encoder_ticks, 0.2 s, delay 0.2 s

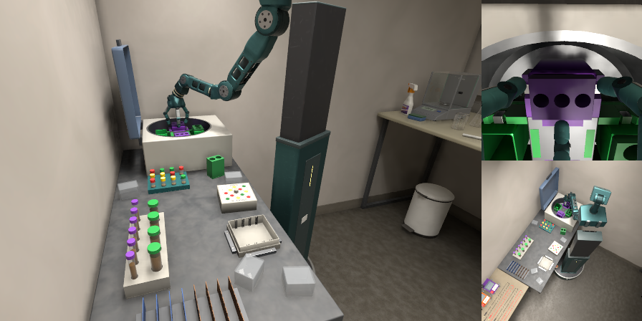R joints -10 29 71 15 -62 155, 599 117 177, 3 -1 -100, -84 -54 -2, 73, tips 0 -53 152, 45 26 153, -25 15 152. Torso joints 820. Base. Camera -615 887 610, 62 -66 -42, -72 -70 3
1931,2381,2859,2220,1339,3810,73,0,-53,152,45,26,153,-25,15,152,820,0,0,2048

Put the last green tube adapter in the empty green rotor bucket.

1931,2380,2868,2219,1331,3812,89,0,-53,152,46,27,153,-45,26,153,820,0,0,2048
